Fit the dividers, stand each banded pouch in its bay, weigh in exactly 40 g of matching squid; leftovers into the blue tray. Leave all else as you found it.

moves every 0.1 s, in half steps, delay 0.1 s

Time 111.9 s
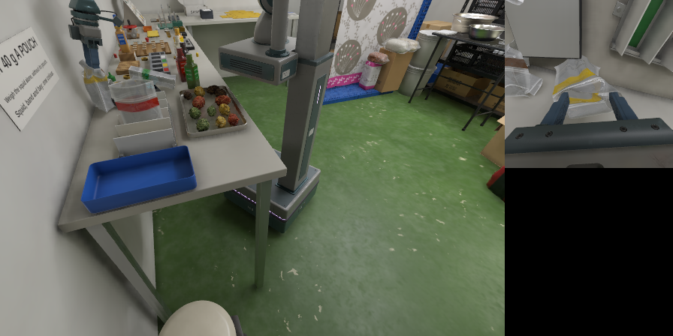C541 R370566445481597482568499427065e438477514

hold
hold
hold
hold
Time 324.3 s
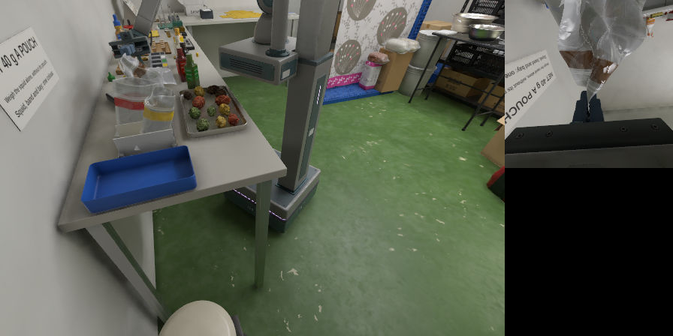C541 R412547426525489404596491526002e430496540

hold
hold
hold
hold
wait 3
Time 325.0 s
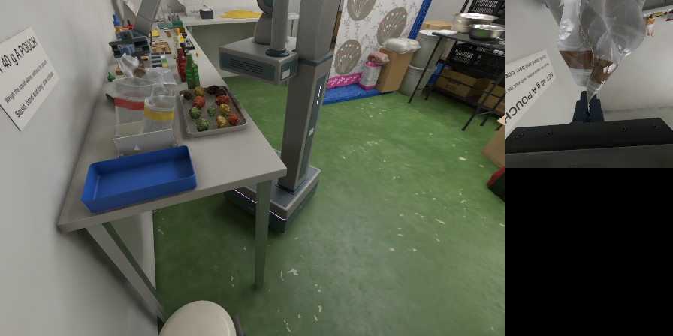C541 R412547426525489404596491526002e430496540

hold
hold
hold
hold
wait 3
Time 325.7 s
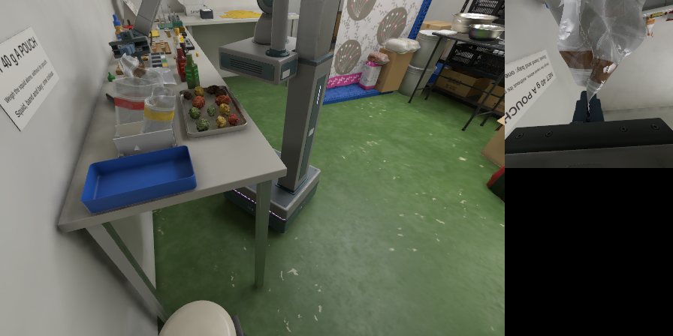C541 R412547426525489404596491526002e430496540

hold
hold
hold
hold
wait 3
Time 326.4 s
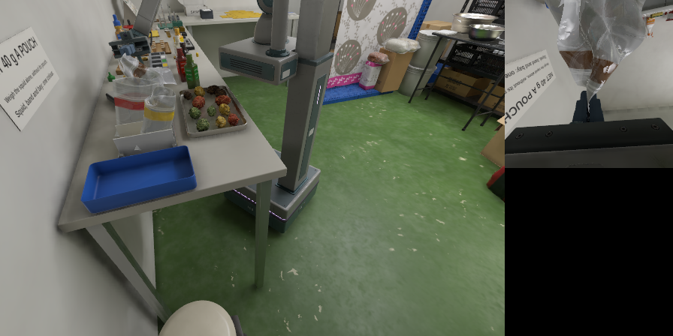C541 R412547426525489404596491526002e430496540

hold
hold
hold
hold
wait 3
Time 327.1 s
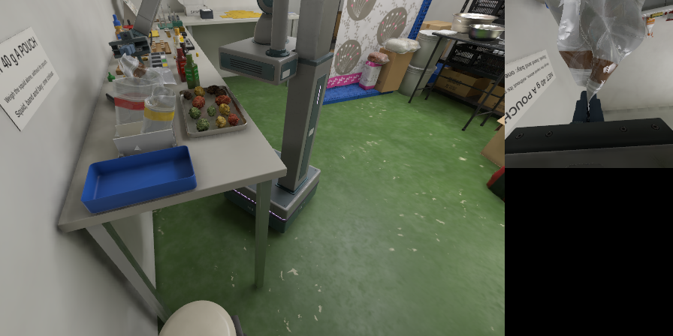C541 R412547426525489404596491526002e430496540

hold
hold
hold
hold
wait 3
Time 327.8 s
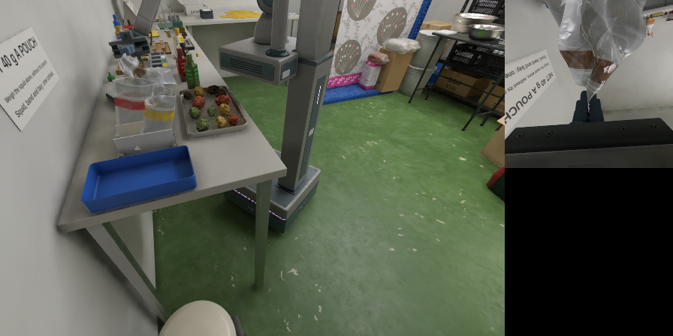C541 R412547426525489404596491526002e430496540

hold
hold
hold
hold
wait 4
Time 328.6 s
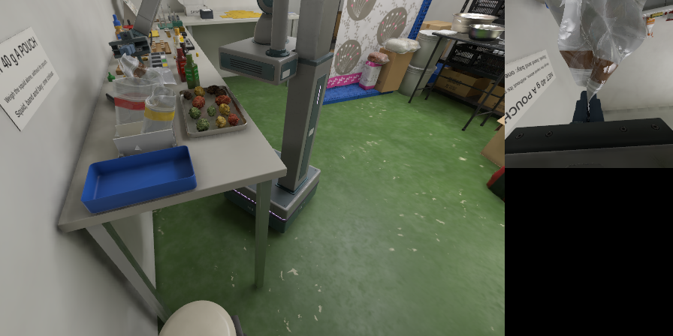C541 R412547426525489404596491526002e430496540

hold
hold
hold
hold
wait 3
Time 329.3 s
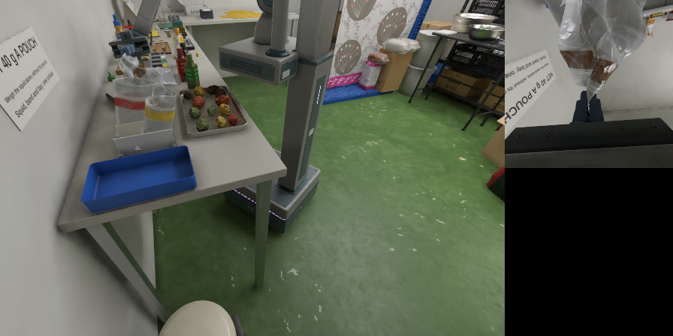C541 R412547426525489404596491526002e430496540

hold
hold
R502502499495500513500
R504504499489500526500
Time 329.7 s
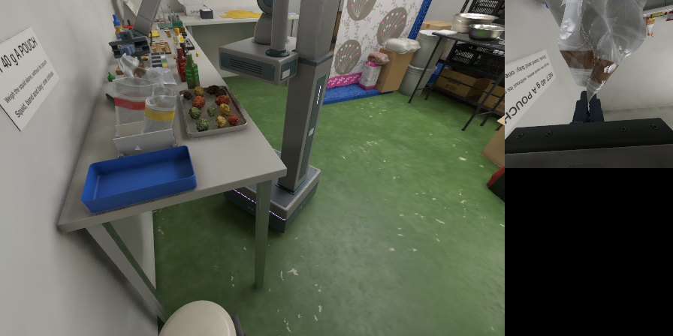C541 R412547426525489404596491526002e430496540

R505504497488500532500
R505506497488500532500
R505516497492500525500
R502526499494500517500
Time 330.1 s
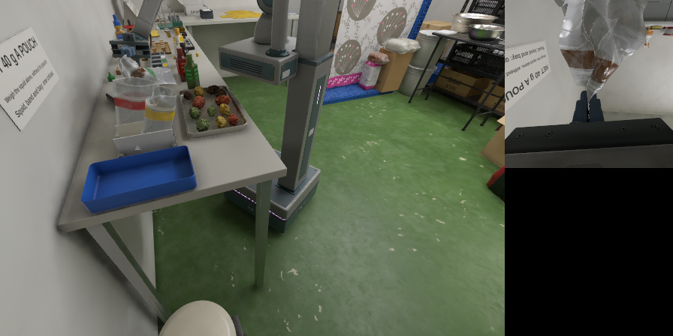C541 R412548425527487405596512526002e429500541

R502520501
hold
hold
hold
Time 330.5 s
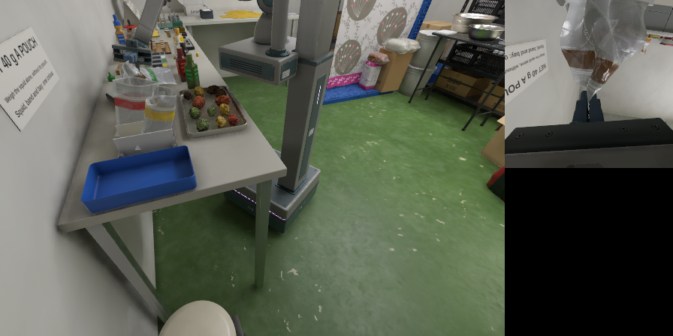C541 R413552425529486405595520526002e428504540

hold
hold
hold
hold
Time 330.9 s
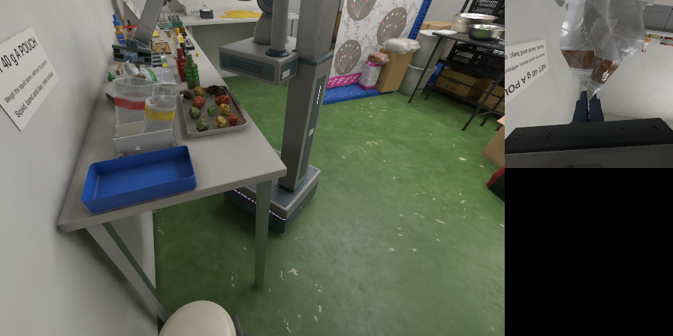C541 R413552425528486405595520526002e428504540

R501514498512496495540
R501528496523492491540e502474469
R502538492530492489540e504468462
R503542490531494492514
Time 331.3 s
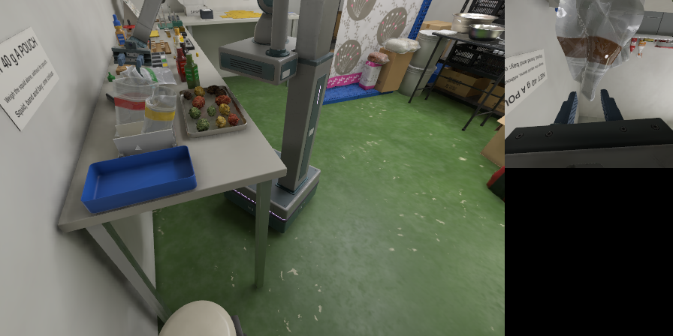C541 R413555424531495405594513530042e429501538

R504544493531496492500
R504540493529496493500
R501526496519496497500
R501510498
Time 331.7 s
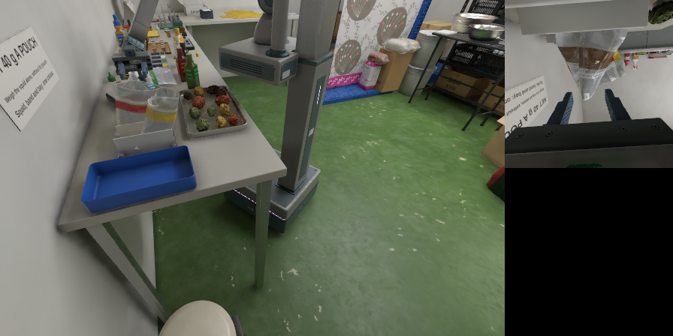C541 R414564423535512407594501535052e429496531

hold
hold
hold
R498480506515500506500
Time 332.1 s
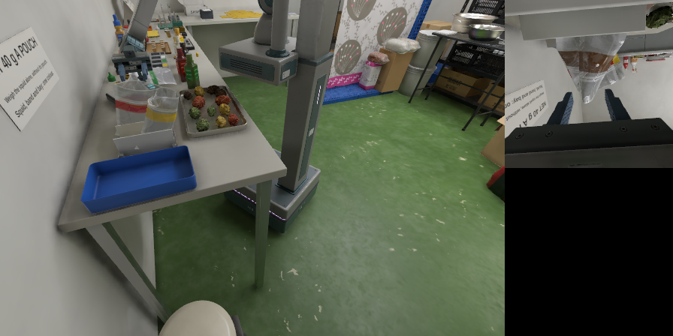C541 R414564423535514407593501536052e430496529

R495464511529500509500
R497454510538500514500
R500466506538500514500
R501476498538500514500
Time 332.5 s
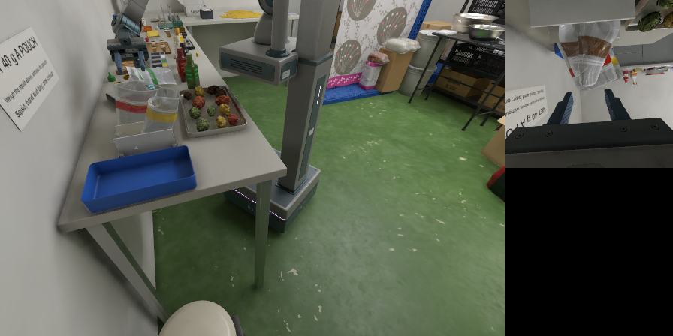C541 R413559425534530411593500536052e435482527

R504488493538500514460
R505492487540500514460
R506494485540500514460
R506492485540500514478
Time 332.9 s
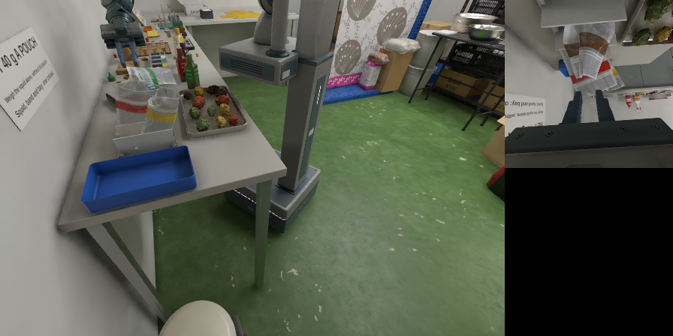C541 R413555424530556423593500536022e444467517

R505492487537500516500
R505492487537500516500
R505492489540500514500
R505490489540500514500
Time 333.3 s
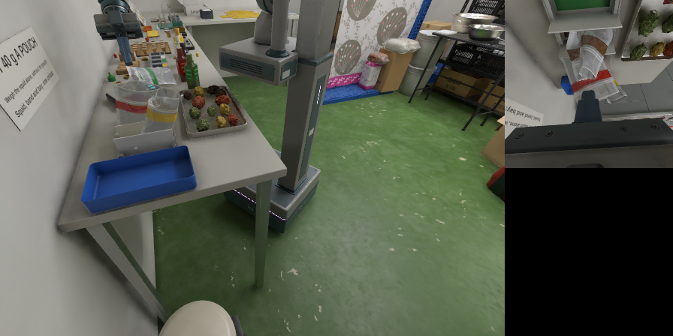C541 R414554420521579443593500536000e454458504

R503490488540500514500
R503490488537500516500e549492430
R505490489538500514500
R507490489540500514500
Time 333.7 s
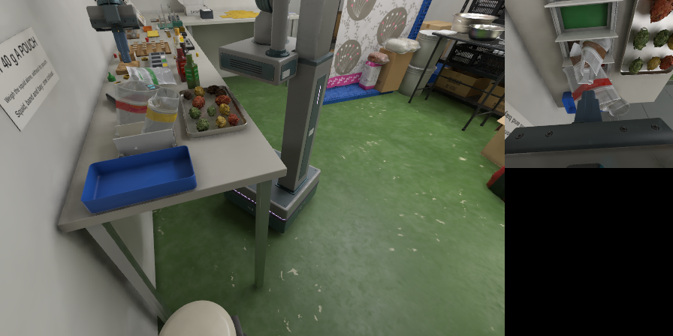C541 R415552418513593466593500536000e464455490

R504488491540500514500
R504488491537500516500
R504486491535500515500
R503492495524500510500
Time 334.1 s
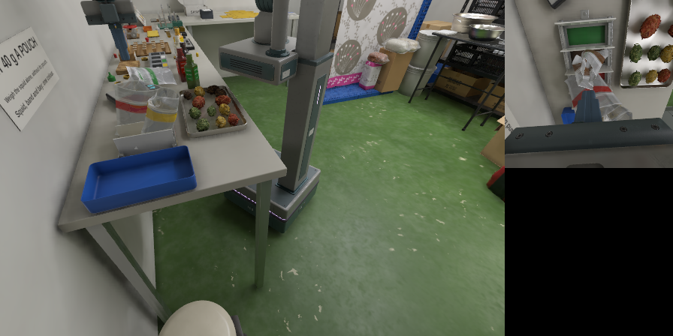C541 R416549416504599489593500536000e472457478

hold
hold
hold
hold
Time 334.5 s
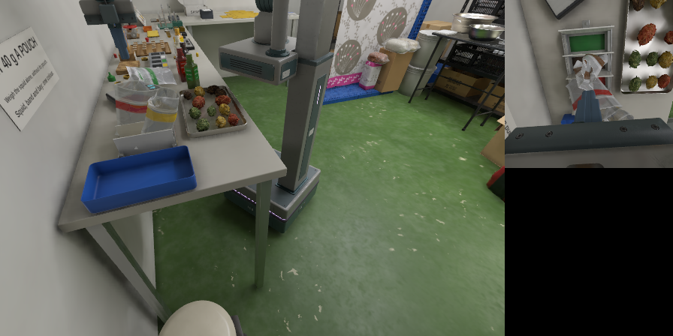C541 R416548416500600500593500536000e475459473

hold
R497520503504504491500
R494540507507508481500
R491556510510510476500
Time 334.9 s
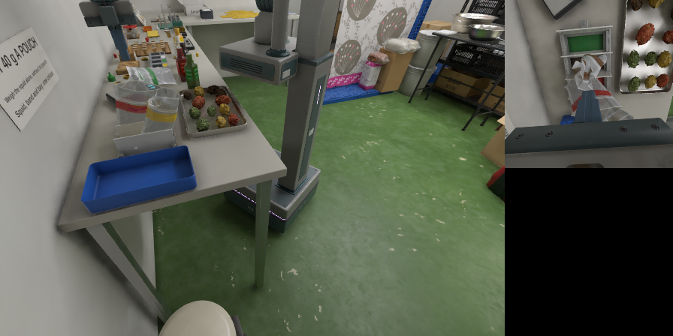C541 R416551416503600502594496535000e474460473

R491556512510512476500
R493550511510510476500
R494544509507508479500
R495528505505506487500
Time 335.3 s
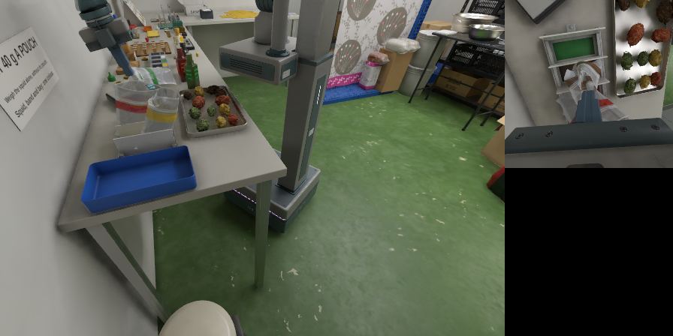C541 R414560418519598507594480528000e464473470

hold
R502498501500500500500
hold
hold
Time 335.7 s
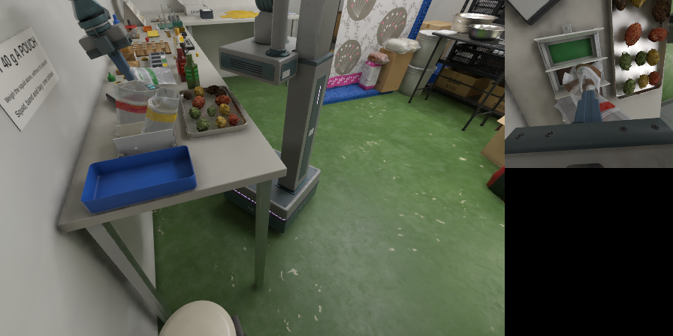C541 R414564418524597509593474525000e461479469

hold
hold
hold
R509528504
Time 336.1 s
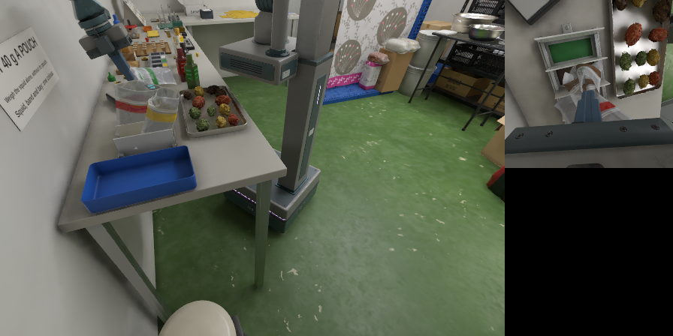C541 R414564418524597509593474525000e461478469

R516558510
R519572513
R513564514500500500536e502510492
R508540510
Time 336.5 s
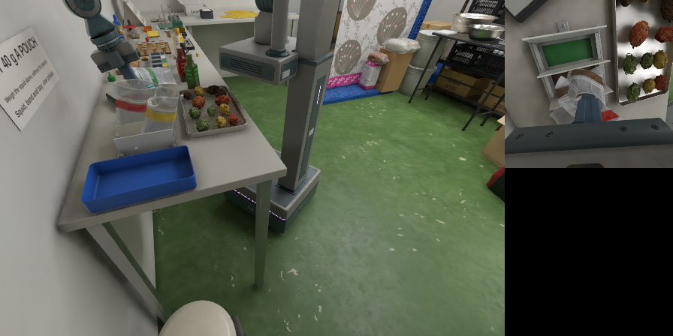C541 R416574420524597509593474525000e461479468

hold
R499500502
hold
hold
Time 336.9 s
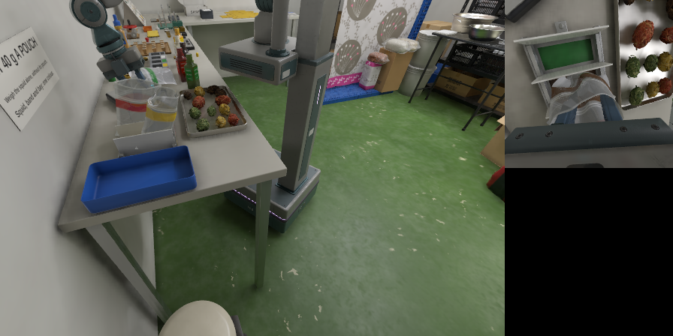C541 R417578421524597509593474525036e461480467

hold
hold
hold
R500498500500500500490
R500498500500500500490
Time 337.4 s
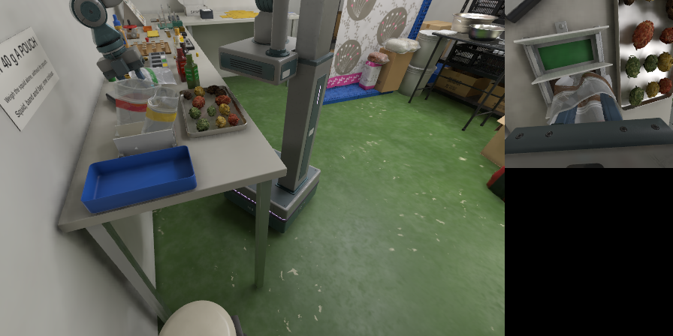C541 R417578421524597509593474525036e461480467

R500500500500500500490
R502500501500500500490
R502500501500500500490
hold
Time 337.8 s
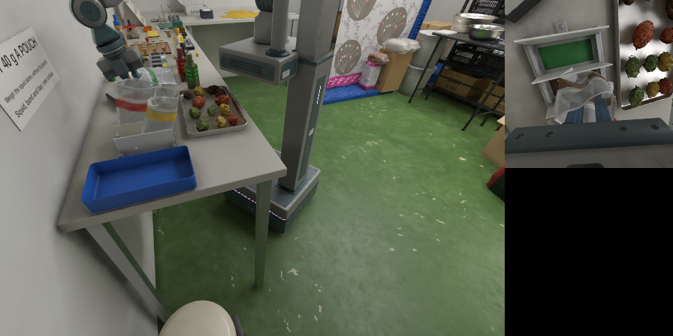C541 R417578421524597509593474525016e461480467

R500500500
R496508501496498507500
R492520500492494516500
R492526500490490522500
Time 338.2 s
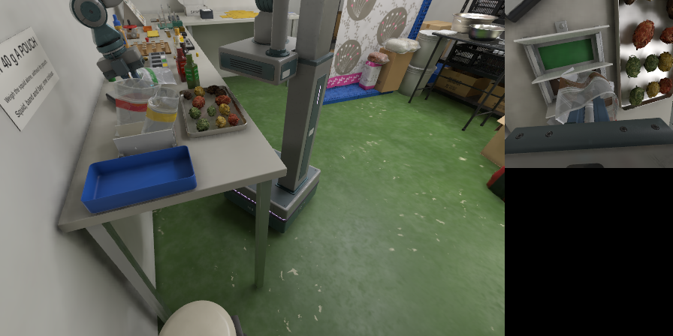C541 R417579421523597508594476525012e461480468

R492528500490490524540
R492518500491492518540
R496508501496496509537
hold
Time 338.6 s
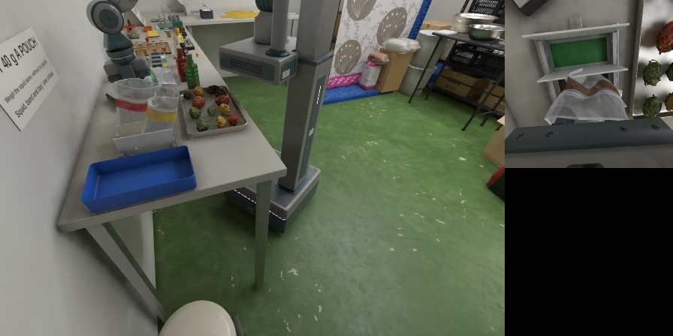C541 R415584421508600503594492533050e464475468

hold
hold
hold
hold
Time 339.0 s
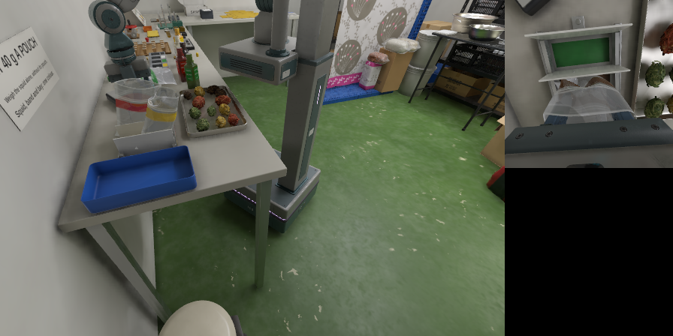C541 R415584421507600502594493533057e464475468

hold
hold
hold
hold
hold
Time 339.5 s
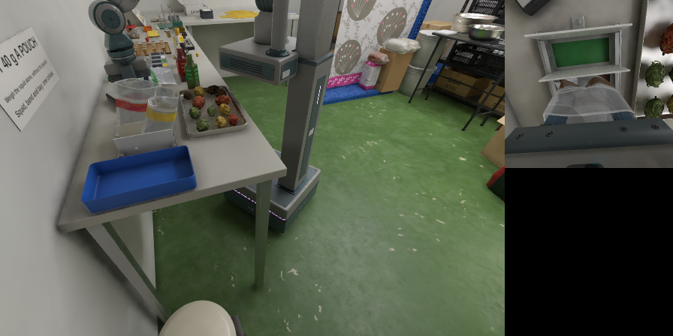C541 R415584421507600502594493533057e464475468

hold
hold
hold
hold
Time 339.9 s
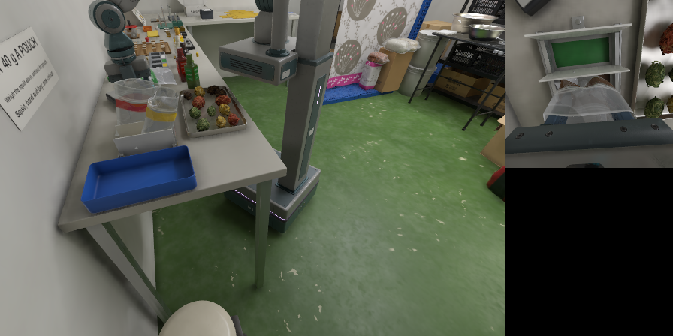C541 R415584421507600502594493533057e464475468

hold
hold
hold
hold
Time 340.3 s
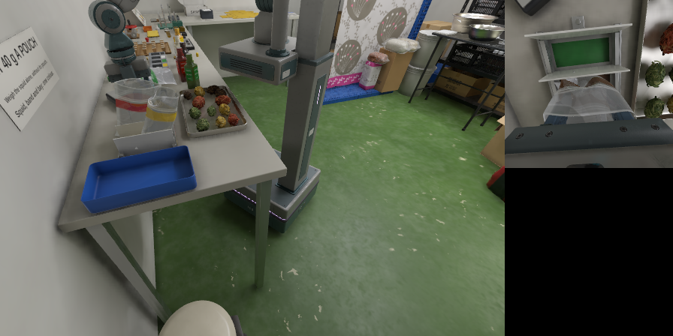C541 R415584421507600502594493533057e464475468

hold
hold
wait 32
R500500500500500500510
hold
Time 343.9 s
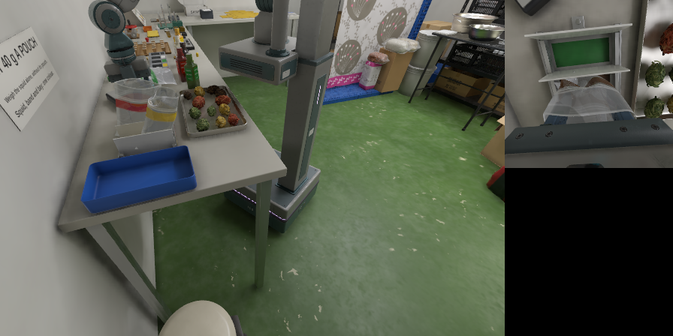C541 R415584421507600502594493533057e464475468

hold
hold
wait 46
R502502501499500502500
R505504497496496509500
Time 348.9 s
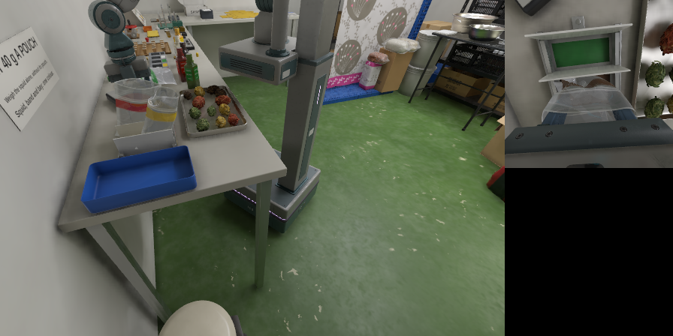C541 R415584421507600502594493533062e464475468

R508506494495494513500
R505502495496494509500
hold
hold
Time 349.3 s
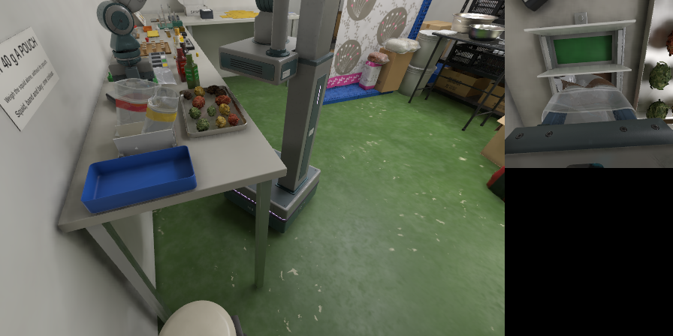C541 R416584420500600500593500536062e467472467

R502502501500500500490
R502502501500500500490
R500500500500500500490
R500500500500500500490
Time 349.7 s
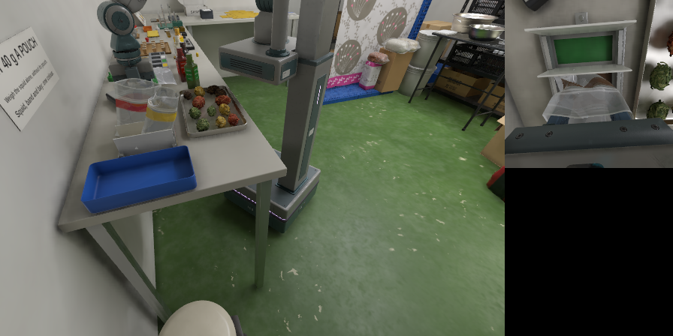C541 R416585420500600500593500536051e467472467

R500500500500500500490
R500500500500500500490
R499500502500500500490
R499500502500500500490
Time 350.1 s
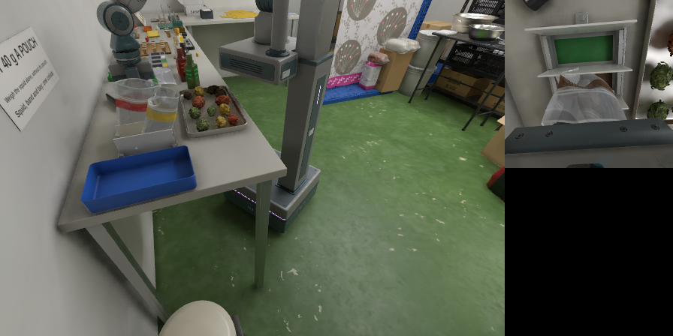C541 R415585420500600500593500536026e467472467

R500498500500500500474
R500498500
hold
hold
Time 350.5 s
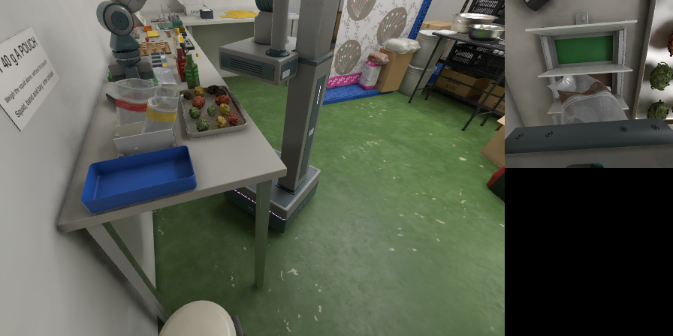C541 R415585420500600500593500536000e467472467

hold
hold
hold
hold
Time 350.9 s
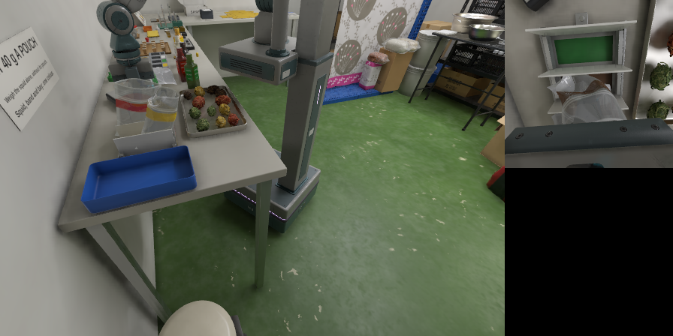C541 R415585420500600500593500536000e467472468

hold
hold
hold
hold
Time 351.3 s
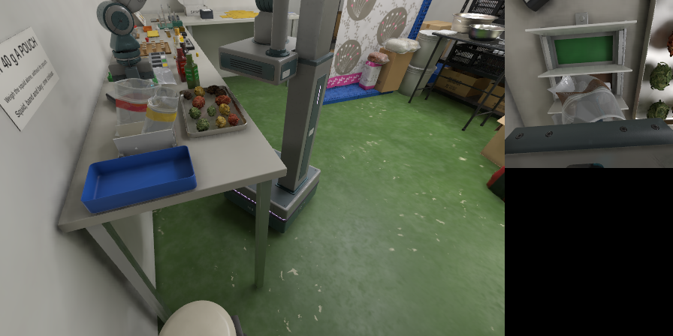C541 R415585420500600500593500536000e467472467

hold
hold
hold
hold
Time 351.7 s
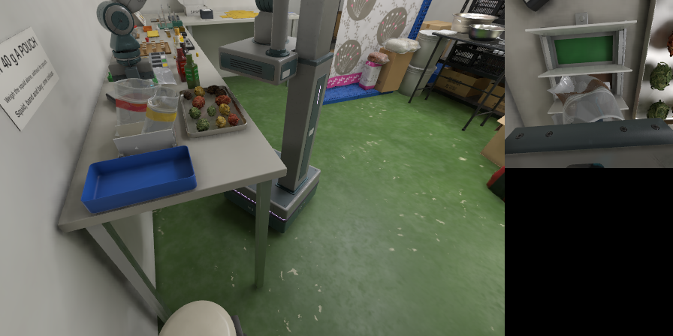C541 R415585420500600500593500536000e467472467

hold
hold
hold
hold
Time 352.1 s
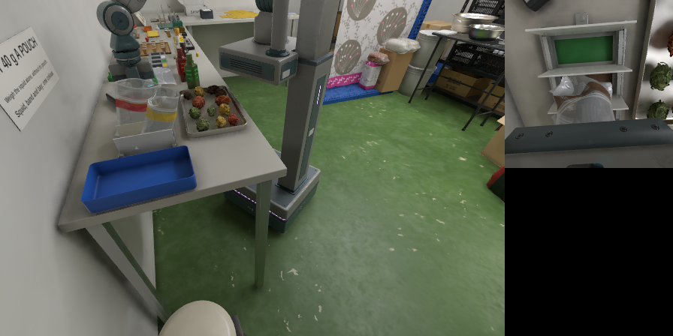C541 R415585420500600500593500536000e467472467

hold
hold
hold
hold
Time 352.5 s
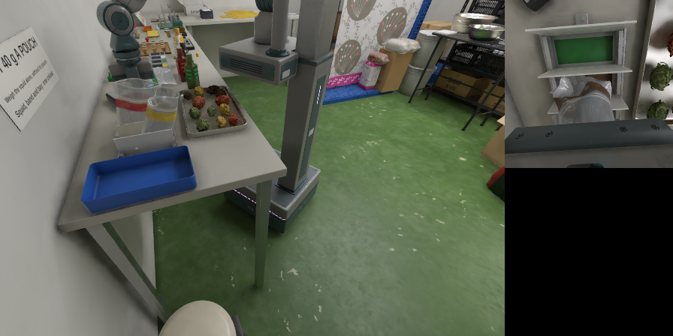C541 R415585420500600500593500536000e467472467

hold
hold
hold
hold
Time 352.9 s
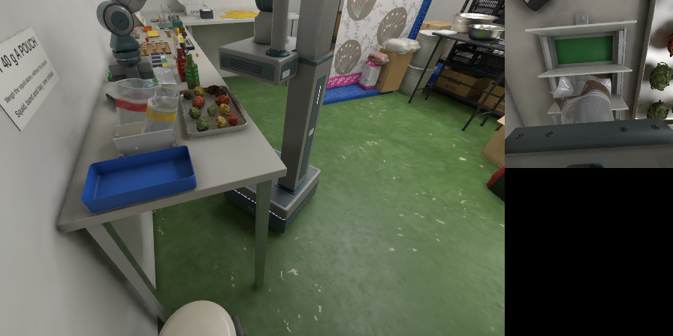C541 R415585420500600500593500536000e467472467

hold
hold
hold
hold
hold
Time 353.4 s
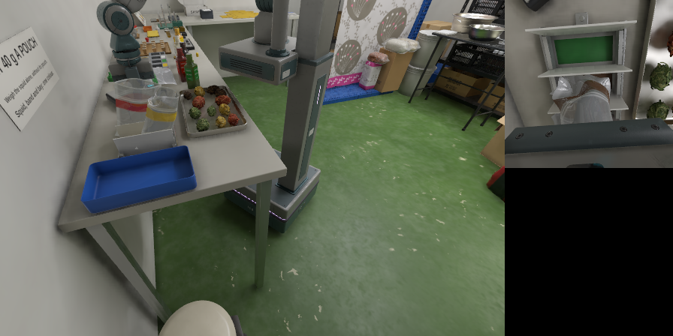C541 R415585420500600500593500536000e467472467

hold
hold
hold
hold
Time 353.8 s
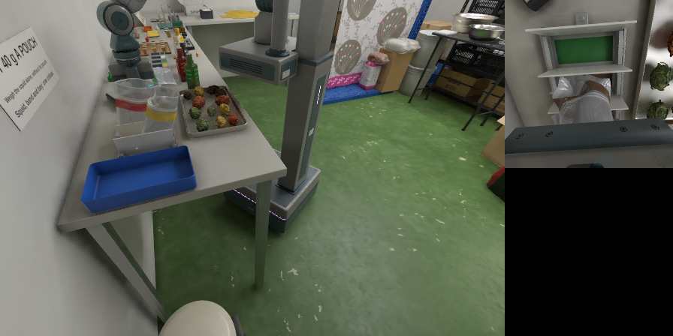C541 R415585420500600500593500536000e467472467

hold
hold
hold
hold
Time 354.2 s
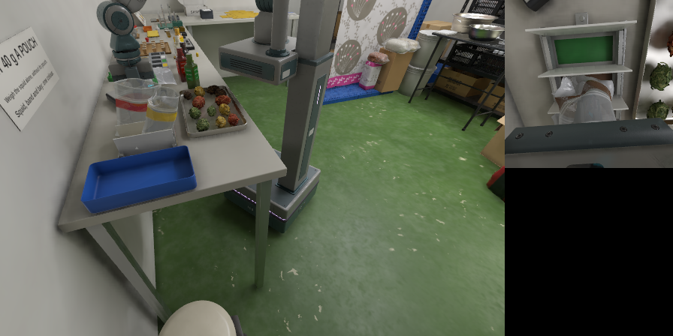C541 R415585420500600500593500536000e467472467

hold
hold
hold
hold
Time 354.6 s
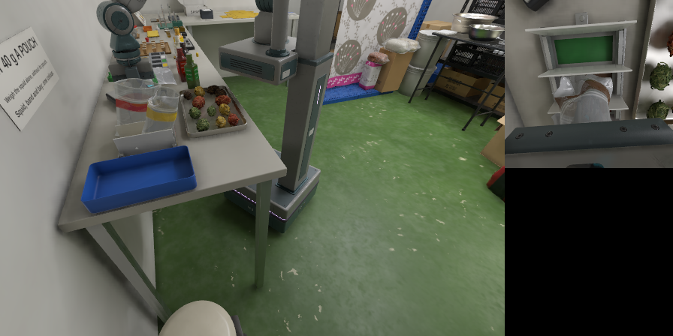C541 R415585420500600500593500536000e467472467

hold
hold
hold
hold
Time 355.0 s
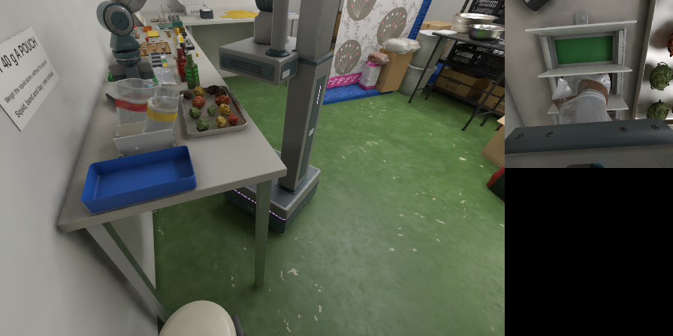C541 R415585420500600500593500536000e467472467

hold
hold
hold
hold
